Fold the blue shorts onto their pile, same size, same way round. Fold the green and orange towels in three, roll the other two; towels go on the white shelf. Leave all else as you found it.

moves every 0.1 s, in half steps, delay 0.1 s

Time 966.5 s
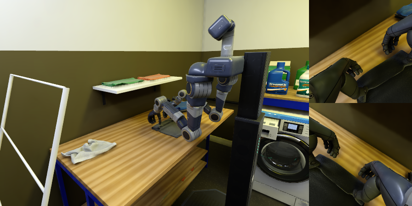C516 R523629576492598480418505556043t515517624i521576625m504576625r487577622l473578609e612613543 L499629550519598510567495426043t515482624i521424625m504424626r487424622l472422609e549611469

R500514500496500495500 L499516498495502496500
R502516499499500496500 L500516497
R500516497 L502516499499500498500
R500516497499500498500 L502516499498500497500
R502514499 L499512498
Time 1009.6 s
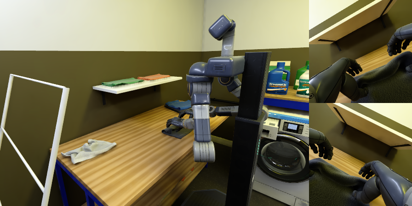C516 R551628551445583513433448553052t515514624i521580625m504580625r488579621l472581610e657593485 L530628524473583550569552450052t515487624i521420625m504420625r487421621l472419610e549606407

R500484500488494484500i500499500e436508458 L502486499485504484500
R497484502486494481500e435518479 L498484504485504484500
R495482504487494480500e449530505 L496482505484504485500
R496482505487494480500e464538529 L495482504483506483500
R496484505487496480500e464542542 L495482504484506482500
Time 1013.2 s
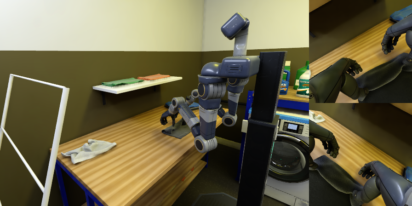C516 R543623557488598483415499552050t515514624i521579625m504580625r488580621l472582609e631615525 L522623529513598516573502431050t515485625i521420625m504420625r487420621l472418609e564615443

R486498511 L486498511500498500500 B490499499
R489498508 L489500508 B492499499
R492500506 L491500504 B494500500
R495500504 L494500502 B496500500
R497498500
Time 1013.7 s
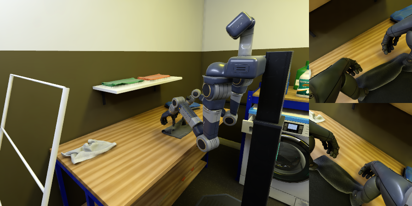C516 R544623557488598483415499552050t515514624i521579625m504580625r488580621l472582609e633614526 L523623529513598516573501432050t515485625i521420625m504420625r487420621l472418609e566615444

hold
hold
hold
hold
R500502497499500498500t500503500i500497500m500497500r500497500l500498500 L498502501499502498500t500496500i500503501m500503501r500503500l500503500
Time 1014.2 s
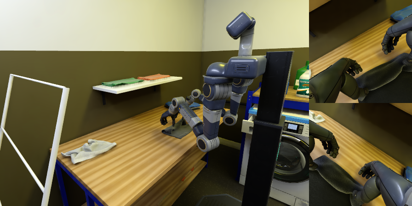C516 R543623557488598483415499552050t515514624i521579625m504580625r488580621l472582609e633614526 L522623529513598516573501432050t515485625i521420625m504420625r487420621l472418609e566615444

R497506500498500497500t500504500i500498500m500499500r500496500l500495500 L494506505498502497500i500505501m500504501r500504500l500504500
R496510501496502495500t501513498i500494499m500497499 L490508507496504495500t500499499i500501500m499500500
R494512499497502492500t500502500i500498500m500499500r500498500 L489510508494506495500t500491498i500504499m500502499
R494514499497502492500t501511498i500493499m500496499r500495500l500495500 L489514508494506495500t500499500i500501500m500502500l500501500
R494516499495502494500t499496501i500500501m500498501r500499500l501500500 L490516507495506494500i500501500
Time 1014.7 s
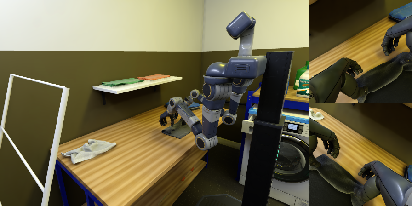C516 R542626557492598480415504553038t515522624i521574625m504577625r488576622l472577609e631613528 L520626531518598512571496429039t515478624i521425625m504423625r487424621l472422609e564614449

R497518500494502492500r500501500 L494518505494506492500m500501500
R499518498496500491500 L495518504494506495500
R499518498498500494500i500501500l500501500 L498518501495504496500
R500518497498500497500t500499500 L500518500498502497500
R502520499 L500518500498500497500
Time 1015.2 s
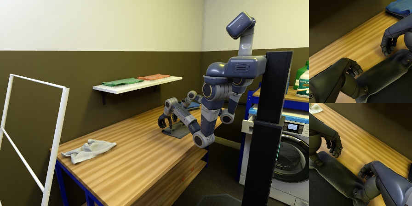C516 R542631557499597476416512554040t515519624i521574626m504575626r488575622l473577610e630613530 L519631532523597506567488426041t515481624i521425625m504425625r487424621l472423609e563613451

R502518499499500498500 L500518497
R502514499 L500514497499500498500
R500510500 L502512499
hold
hold
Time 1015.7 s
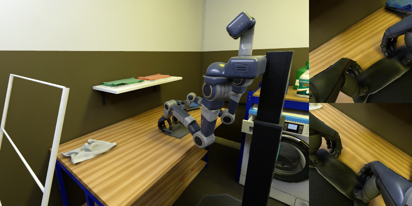C516 R542635557500597475417513553042t515518624i521575626m504575626r488575622l473577610e630613529 L519635532525597504566486427041t515481624i521425625m504425625r487424621l472423609e563613451

hold
Rt500504500i500495500m500495500r500496500l500498500 Lt500496500i500504500m500504500r500504500l500504500
Rt500505500i500494500r500495500l500497500 Lt500495500i500505500m500505500r500505500l500505500
Rt500505500i500494500m500494500r500495500l500496500 Lt500495500m500505500r500505500l500505500
Rt500505500i500494500m500494500r500495500l500497500 Lt500495500i500505500m500505500r500505500l500505500
Rt500505500i500494500m500494500r500495500l500496500 Lt500494500i500505500m500505500r500505500l500505500
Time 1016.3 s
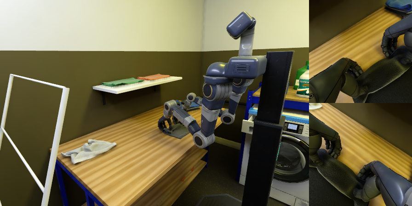C516 R542635557500597475417514553033t515520625i521568626m504568626r488569622l473573610e630613529 L519635532525597504566486426033t515478625i521431625m504431625r487431621l472429609e563613451

Rt500506500i500493500m500494500r500495500l500496500 Li500505500m500505500r500505500l500505500
Rt500507500i500493500m500494500r500495500l500495500 Lt500493499i500505500m500505500r500505500l500505500
Rt500508499i500493499m500494499r500495500l500495500 Lt499493499i500505500m500505500r500505500l500506500
Rt500503499i500493499m500494499r500495500l500495500 Lt499493499i500506500m500505500r500505500l501506500
Ri500494499m500494499r500495500l500494500 Li500506500m500505500r500505500l501506500
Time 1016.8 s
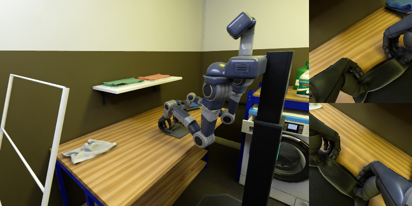C516 R542634557500597475417513553020t516523625i521558625m504559625r488561622l472566610e630613529 L519635532525597504566486426021t515474625i521438626m504439625r487439621l472438609e563613451

Ri500495500m500495500r500495500l500494500 L499502498t500499500i500506500m500505500r500505500l500506500
Ri499495500m500495500r500495500l500494500 Li500507500m500506500r500505500l500505500
Ri499495500m500495500r500495500l500494500 Li500507499m500506499r500505500l500505500
Rt499503500i500494499m500494499r500495500l500494500 Li500509499m500507499r500505500l500506500
Ri500493498m500494499r500495500l500494500 Li499508498m500507499r500505500l500506500
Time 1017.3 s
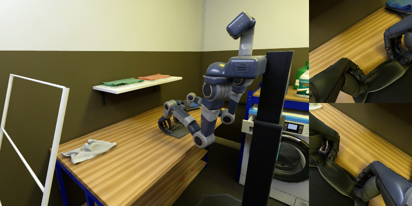C516 R542635557500597475417513553015t516522625i521552626m504552626r488553622l472556610e630613529 L519635532525597504566486426016t516476625i522446626m504445626r487446622l472447610e563613451

Rt500509499i500496499m500497499r500494500l500493499 Li499508498m500507499r500506500
Rt501521495i499491496m501495497 Lt499496499m500507499r500506500
Rt502531491i498486494m501492496 Lt500482496i499506498m500504498
Rt502530489i498485493m501491495 Lt501471492i499511495m501506496
Rm501491496 Lt502464488i498515493m501508495
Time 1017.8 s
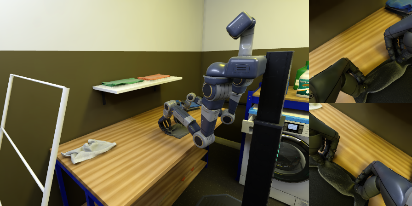C516 R542635557500597475417513553003t517531624i521547625m504550625r488548622l472549609e630613529 L519635532525597504566486426007t517472625i521452625m504450626r487453622l472451609e563613451

Rt501528490i498485493m501490496
Rt502528489 Lm500509495
Rt501529489m500490496 Lt501468487i496516492m501510495
Rm500490495
Rt501530489 Lm501510495
Lt501468487
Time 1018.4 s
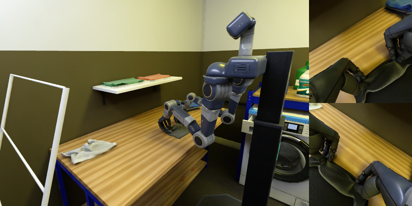C516 R542635557499597475417513553002t517531624i521547624m507548626r488547622l472549609e630613529 L519635532525597504566486427004t517470625i523452625m506450626r487453622l472451609e563613451

Rt501530488
hold
hold
R502502496502500503500 L502502499502500503500
R505500496506502508500 L502500496506498508500
R506496495510504513500 L505498494512496513500
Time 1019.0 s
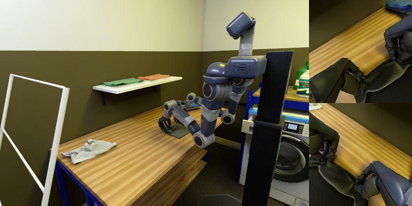C516 R542635557498597476416511554002t517531624i521547625m508548626r488547622l472549609e631614527 L519635532524597505567488426004t517470625i523452625m505450626r487453622l472451609e563613450

R508496494512504516500 L504496492516494515500
R510494493513504520500 L506492491517494517500
R510492493514506522500 L507492490519494519500
R511490492515506521500 L509490488520494520500i496517492m500511494
R513486490515506521500 L512486489519496519500
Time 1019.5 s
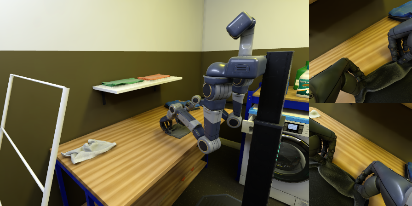C516 R543633557480597488419491558002t517532624i522548625m508549626r488547622l472549609e639616513 L520633531508597521571509430004t517468624i523451625m504449627r487453622l472451609e568616436

R516484488513506520500 L515484486516496515500
R518482487511504519500 L516482485516496515500t502469488
R519484486513504518500 L518484484515494516500
R520486483513504518500 L520486483515494516500
R518490484512504516500 L518490484515496514500
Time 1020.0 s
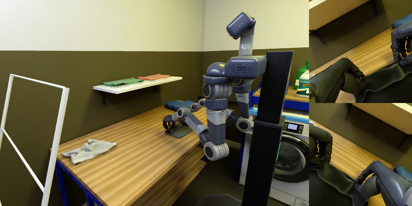C516 R546628554463593501425469558001t517532624i522548625m508549626r488547622l472549609e648614495 L523629528492593536571531436002t516467625i522449626m501450626r487453622l472451609e571615421

R516494485509504516500 L516494485514496512500
R516498488508504514500 L515498486511496512500
R513500490507504510500 L513498490509498508500
hold
R503498498501500502500
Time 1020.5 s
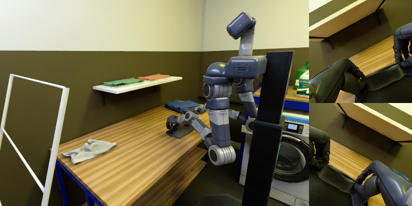C516 R550627551452587510431456558001t517532624i522548625m508549627r488547622l472549609e653610485 L527627525482587546569544442002t516466624i522449626m501450626r487453622l472451609e572613412

hold
hold
R503504498502500503500 L504504495502498503500
R508508494504502505500 L507508492505498506500
R512512489506502508500 L510512490508498507500
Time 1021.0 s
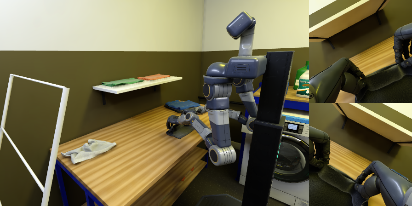C516 R550628551451586511432454558001t517532624i522548625m508549627r488547622l472549609e654609483 L527628525481586547568546443002t516466624i522449626m501450626r487453622l472451609e573612410

R513512488507502510500 L513512488509498508500
R516512485506502511500 L518512484509498508500
R520508483506502511500 L520508483509496508500
R523506483507504510500 L520506483509496508500
R522506486507504510500 L519504486509498508500m504511494
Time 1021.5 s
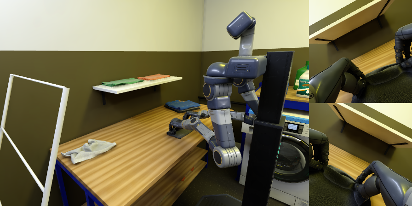C516 R554630547443581517438445556000t517533624i521547625m508549626r488547622l472549609e663604479 L531630522473581553566555449002t516466624i522449626m501450627r487453622l472451609e575609403

R516504488505502506500 L515502486505498506500
R511502492504500505500 L510500490504498505500m502512494
hold
L502500499
hold
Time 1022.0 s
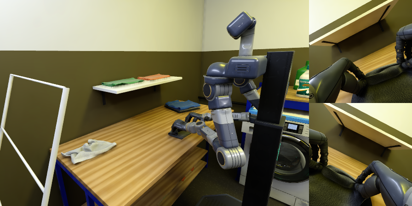C516 R557631545440577521442440555000t517533624i522547625m508549627r488547622l472549609e669602480 L533631519469577556564560452002t518466624i522449626m507449627r487453622l472451609e576608400

hold
R505498496t501524490i498488494m497492495r499503500l500502501 L505498496t500475489i497516493m498510494r500497500l499498500
R507498492501502502500t500508497i500506501m496506499r499512501l497513502 L508496494501500502500t498492496i499496500m497496498r499488501l497489502
R510496490t499488500i500524502m497524500r498530502l499525502 L512494493t496512500i497479501m498476501r498473501l499476501
R512492486499500498500t499480501i500526501m498527499r499527500l501525500 L516494491499502498500t496520500i497475500m499475499r499472500l501473500
R515490486494496492500t499479501i499522498m499521498r501517498l502516499 L516490488494502492500t498522501i498477498m500481498r501482499
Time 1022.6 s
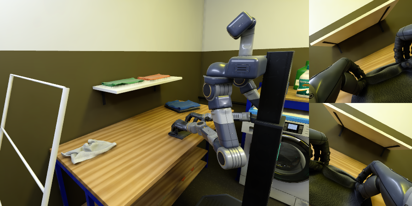C516 R558630543439577521443439555019t516529623i521563627m505565626r486569624l470568611e670600477 L535630518469577556564561452021t516471624i522436627m504434628r486433623l470433611e576607398

R516488485492496486500t499489500i500512498m499510499r502507498l502509498 L515488486489502488500t499511500i499488498m500491498r502492499l502491498
R512486489491496484500t500497500m500503500l501505499e475492466 L512488489486504488500t500503500i499496499r501497499l501496499
R505486494488496484500 L505488494485504486500m500499500
R499484498487494482500 L500484500484504485500
R497482502486494481500i500500501 L498482504483506483500
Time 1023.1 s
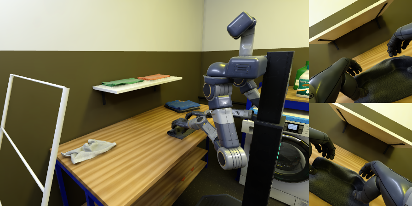C516 R561627540450586512433453557050t515514624i521580625m504580625r488580622l472582609e663599471 L538627515480586547568547444051t515486624i521420625m504420625r487420622l472418609e575608399

R496482505486494481500 L498482504483506483500
R496482505487494480500 L498482504483506483500
R496484505486496478500 L496482505483506483500
R496486505486496478500 L495484506483506483500
R494490505486494481500 L495490506484506485500
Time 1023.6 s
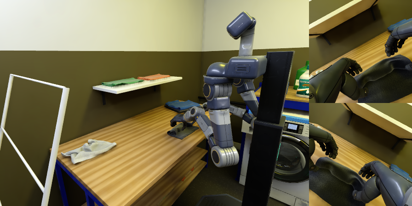C516 R561623541468595498423475559050t515514624i521580626m504580625r488580622l472582609e652609482 L538623516496594533571525434051t515486624i521420625m504420625r487420622l472418609e572613413

R494494505488494484500 L495494506486504485500
R492498506490496487500 L492498506489502488500
R490500507493498490500 L490498507491502492500
R487500510494498492500 L486500511492502493500
R482500513495498494500 L484500515494502495500
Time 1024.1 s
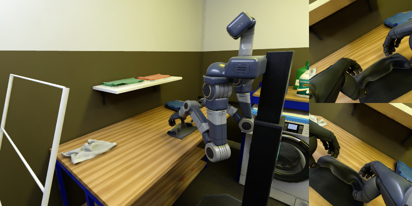C516 R559622543480597488419491558050t515514624i521580626m504580625r488580622l472582609e645615499 L536622518509597521570509430051t515486624i521420625m504420625r487420622l472418609e570616425

R481500514495498494500 L482502516494502495500
R484502515497498492500 L484502515494502495500
R487502512498498494500 L487502512496502495500
R490502507498500497500 L490502507498500497500
R494500502 L494500502
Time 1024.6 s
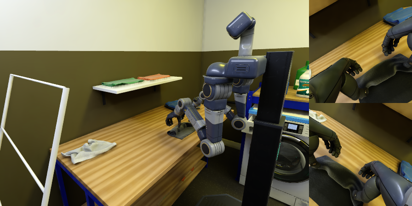C516 R554623547487598484417498556050t515514624i521580626m504580625r488580622l472582609e640616512 L531623522514598516569502428051t515486624i521420625m504420625r487420622l472418609e568616434

hold
L502498499
hold
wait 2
R500502503t500508500i500491500m500492500r500492500l500492500 L498502501500502500500t500491500i500508500m500509500r500508500l500507500
R496506505499500498500t500504500i500498500m500499500r500494500l500494500 L494506502t500496500i500501501m500501500r500506500l500506500
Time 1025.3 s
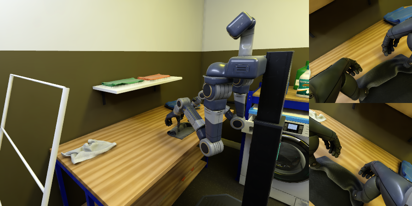C516 R554623547487598484418498557049t515515624i521579626m504579625r488580622l472581609e640616512 L531623522514598516569501428050t515486624i521421625m504421625r487421622l472419609e568616435

R493508508t501513498i500494499m500497499r500494500l500494500 L489508506499502498500t501487498i500506500m500503499r500505500l500505500
R493510510499500498500t500504500i500494500m500495500r500495500l500496500 L489510508498502497500t500496500i500505500m500505500r500505500l500504500
R493512510498502497500t499502500i500495500m500495500 L489512508498502497500t500497500m500505500l500504500
R493514510498502497500t499500501i500497500m500496500 L490514507496502498500i500503500m500505500
R493516508498500497500t500507499i500496499 L491516504496504498500t500492498i500505499m500501499r500504500l500505500
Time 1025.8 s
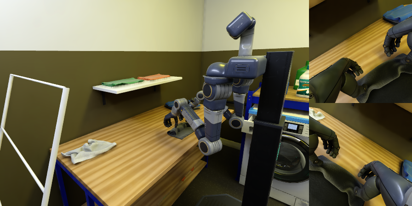C516 R552626550489598482418502557032t515524624i521570626m504571625r488570622l472572609e639616516 L528626524516598513568498427032t515476624i521429625m504429625r487430622l472428609e567616438

R495516506498502497500t502518496i500490498m500496499r500495500l500495500 L492516503t500499500i500501500m500501500r501500500l500501500
R498516504t500499500i500501500m500499500r499500500l500499500 L497516502499502498500t500493498i500504499m500503499r500504500l500504500
R498516501499500498500r500501500l500501500 L498516501498502497500t500504501i500499500m500499500r500499500l500499500
R500516500498500497500t499490502 L498516501498502497500m500500501r500498500l500498500
R500518500498500497500 L500518500498502497500i500498501
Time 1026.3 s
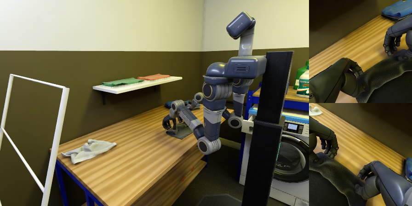C516 R550631551492598480418505558027t515527624i521568625m504569625r487569622l472571609e638616517 L526631525519598510566495425026t515473623i521433625m504431625r487433622l472431610e566615439

R502518499 L502518499496502498500
R502516499499500498500 L500518497496500498500
R502514499 L500514497t499500501
R502510499499500498500 L502512499499500498500
R502506499 L502510499
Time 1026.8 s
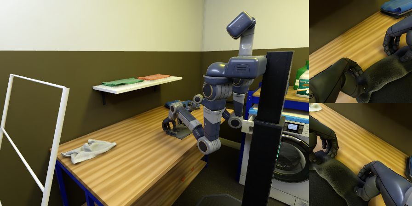C516 R550635551494597479419507558029t515525624i521569625m504569625r488569622l472572609e638616516 L526635525521597508565492425029t515475625i521431626m504431626r488430622l472429609e566615440

hold
Lm499499500
Rt499498501 Lt499500500
hold
Lm500499500
Rt499504500i500496500m500496500r500495500l500495500 Lt500493500i500506500m500505500r500505500l500505500
Rt499505500
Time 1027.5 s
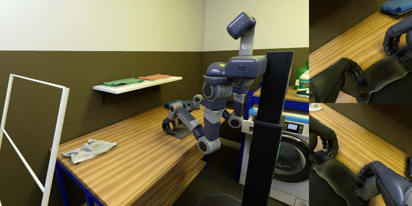C516 R550635552494597478419508558028t516526625i521568625m504568625r488568622l472570610e638616517 L526635525522597507565491424028t515475625i521433626m504432625r488432622l472430610e566615440

Ri500495500m500495500r500495500l500494500 Lt500496500i500506500m500505500r500505500l500506500
Rt499505500i500495500m500496500r500495500l500494500 Lt500498499i500506500m500506500r500505500l500506500
R500506500t500501499i500495500m500496500r500495500l501494500 Li500507500r500505500l500506500
Ri500495500m500495500r500495500l501494500 Li500508499m500506500r500506500l501506500
Ri500494500r500495500l500494500 Li500509499m500506499r500506500l501506500
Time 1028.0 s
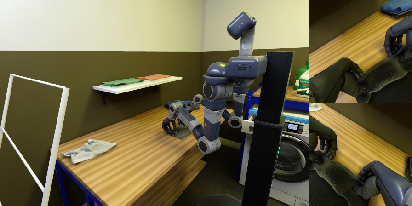C516 R550635552494597478419508558020t516526624i521562626m504561625r488560622l473560610e638616517 L526635526522597507565491424021t515476625i521441626m504440626r488440622l472440610e566615440

Rt499500500i500494500m500495500r500495500l500494500 Li500508499m500506499r500506500l500506500
Ri500494499m500495500r500495500l500494500 Li500508499m500506499r500506500l500506500
Ri500493499m500495500r500494500l500494500 Li500508499m500506500r500506499l500506500
Ri500494500m500495500r500494500l500494499 Li500508498m501506499r500506499l500505499
Ri500495500m500495500r500494500 Lm501507499r500506500
